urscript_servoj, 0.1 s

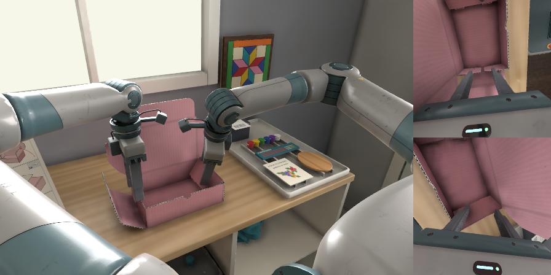R joints 98 20 -95 111 73 -88 29, 617 -29 73, 40 -4 -91, 81 -46 38, 75. L joints 106 36 -104 100 102 -83 -29, 615 181 78, 1 -1 -100, -100 0 -1, 56. Torso joints 518. Base. Camera 13 301 534, 78 -43 -46, -48 -88 1
servoj([1.7175, 0.3498, -1.6506, 1.9320, 1.2733, -1.5402, 0.5059]) # right
rq_move(106) # right
servoj([1.8491, 0.6252, -1.8108, 1.7397, 1.7777, -1.4456, -0.4981]) # left
rq_move(144) # left
set_torso([0.518])
set_base([0.000, 0.000, 0.0000])

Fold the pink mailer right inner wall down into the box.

servoj([1.7139, 0.3385, -1.7027, 1.9791, 1.1788, -1.5425, 0.4885]) # right
rq_move(108) # right
servoj([1.8350, 0.6248, -1.8210, 1.7446, 1.7676, -1.4367, -0.4950]) # left
rq_move(141) # left
set_torso([0.517])
set_base([0.000, 0.000, 0.0004])
